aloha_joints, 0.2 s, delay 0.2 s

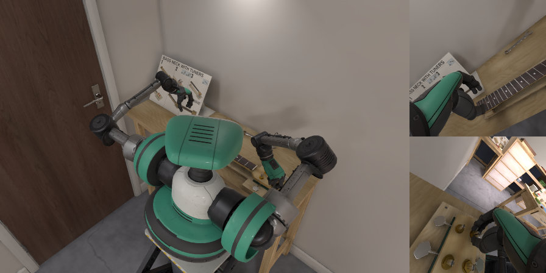R joints 124 8 -128 96 113 -93 172, 427 -80 922, 0 1 -100, -17 -99 -1, 10, tips 15 33 124, 24 58 126, 7 59 126, -10 43 55, -22 42 51. L joints 111 103 -83 114 88 -74 11, 417 463 1080, -1 0 -100, -100 1 1, 33, tips 15 -23 124, 23 -71 125, 6 -71 125, -10 -40 66, -21 -39 60. Torso joints 249. Base. Camera -370 -400 1890, 56 51 -65, 68 -73 0
[1.939, 1.796, -1.456, 1.987, 1.545, -1.296, 0.192, 0.35, 0.015, -0.023, 0.124, 0.023, -0.071, 0.125, 0.006, -0.071, 0.125, -0.010, -0.040, 0.066, -0.021, -0.039, 0.060, 2.159, 0.131, -2.228, 1.673, 1.968, -1.630, 3.003, 0.11, 0.015, 0.033, 0.124, 0.024, 0.058, 0.126, 0.007, 0.059, 0.126, -0.010, 0.043, 0.055, -0.022, 0.042, 0.051, 0.249, 0.000, 0.000, 0.000]

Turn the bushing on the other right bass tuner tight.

[1.939, 1.796, -1.456, 1.986, 1.546, -1.296, 0.190, 0.35, 0.015, -0.022, 0.124, 0.024, -0.071, 0.125, 0.006, -0.071, 0.125, -0.010, -0.040, 0.066, -0.021, -0.039, 0.060, 2.161, 0.130, -2.222, 1.674, 1.973, -1.630, 3.005, 0.00, 0.016, 0.033, 0.124, 0.024, 0.059, 0.125, 0.006, 0.060, 0.126, -0.010, 0.043, 0.055, -0.021, 0.042, 0.051, 0.249, 0.000, 0.000, 0.000]
